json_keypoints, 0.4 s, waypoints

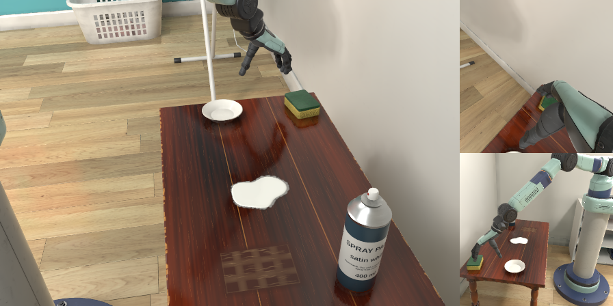R 614 504 553, -13 15 -98, 96 28 -8, 96, tips 15 -12 123, 21 106 124, 4 106 125, -13 107 122, -28 104 102. Camera 382 -581 1095, 10 80 -60, 99 -15 -3
{"arm": {"points": [629.5, 485.6, 670.9, 558.4, 487.3, 558.1, 669.3, 519.8, 548.3], "thumb": [15.0, -12.0, 123.1], "index": [21.1, 105.6, 124.2], "middle": [4.0, 106.3, 125.3], "ring": [-12.5, 106.7, 121.6], "little": [-28.1, 104.4, 102.2]}}

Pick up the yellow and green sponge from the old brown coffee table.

{"arm": {"points": [711.6, 445.2, 658.5, 655.0, 434.8, 538.3, 769.1, 456.2, 538.7]}}
